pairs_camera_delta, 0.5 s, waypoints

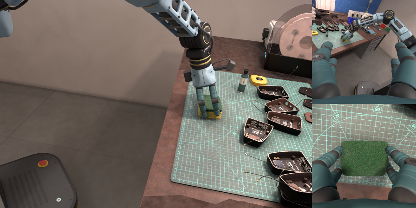R 161 -1 824, 26 82 51, -7 55 -84, 75, tips 19 -44 131, 19 47 131, -19 48 131, -19 -46 131. L -157 -571 976, 39 69 -61, -77 -11 -62, 112, tips 19 66 131, 19 -66 131, -19 -66 131, -19 66 131. Camera 469, 6 -83 -55

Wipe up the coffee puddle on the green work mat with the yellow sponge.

R: position x=+6 y=-26 z=+40 rotation rx=+0.5 ry=-1.4 rz=-1.0 grip=-15 thumb thumb_x=+0 thumb_y=+3 thumb_z=+0 index index_x=+0 index_y=-5 index_z=+0 middle middle_x=+0 middle_y=-6 middle_z=+1 ring ring_x=+0 ring_y=+3 ring_z=+0 | L: position x=+0 y=+0 z=+0 rotation rx=+0.0 ry=+0.1 rz=+0.0
